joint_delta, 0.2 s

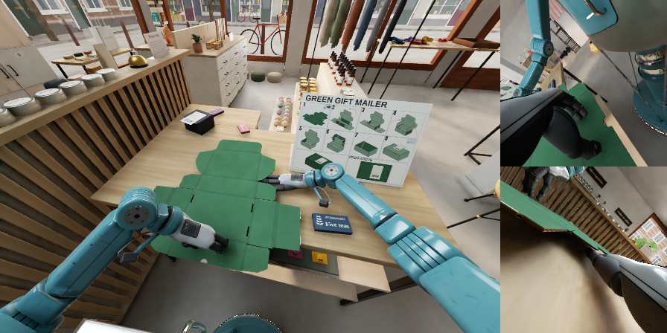R joints 57 17 -51 52 102 -57 -78, 574 -42 777, 5 36 -93, 16 92 36, 30, tips 56 104 74, 27 144 97, 4 153 102. L joints 9 36 -15 135 65 -87 -46, 317 155 833, 9 -2 -100, -1 100 -2, 53, tips 15 -13 124, 21 -80 125, 4 -82 126. Torso joints 270. Base. Head 8 45. Camera 164 11 1327, 70 10 -71, 14 -99 0

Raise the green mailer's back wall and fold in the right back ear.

R501492498499495506505501t500500500i500500500 L513496500528476513500499t500500500i501501500m500501500 B500500500
